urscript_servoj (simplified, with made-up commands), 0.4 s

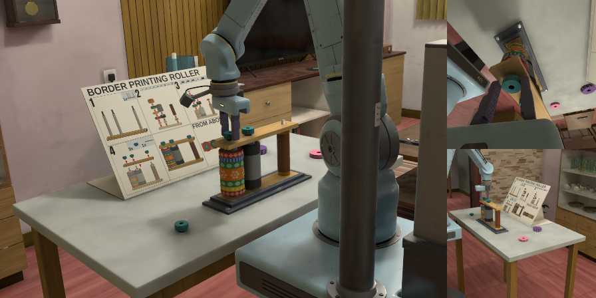R joints 19 13 22 129 -20 45 100, 416 2 176, 0 0 -100, 98 -22 0, 36. Torso joints 498. Base. Camera -436 779 489, 71 -64 -30, -68 -73 -5
servoj([0.3313, 0.2286, 0.3835, 2.2562, -0.3418, 0.7848, 1.7387])
rq_move(128)
set_torso([0.498])
set_base([0.000, 0.000, 0.0000])

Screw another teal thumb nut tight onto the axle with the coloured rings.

servoj([0.4503, 0.2409, 0.5599, 2.2621, -0.4091, 0.7950, 0.9495])
